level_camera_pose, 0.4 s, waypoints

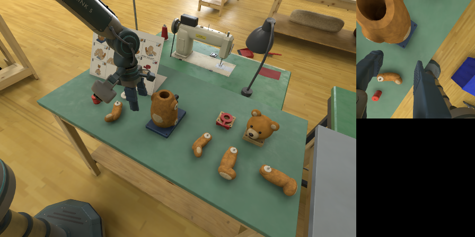R -131 510 495, 5 100 -9, -25 -7 -96, 71. Base. Camera 1551, 5 75 66, 100 -6 0
R467628374505600491475493404071 B500500500

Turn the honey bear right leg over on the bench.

R487613343514598489457496410071
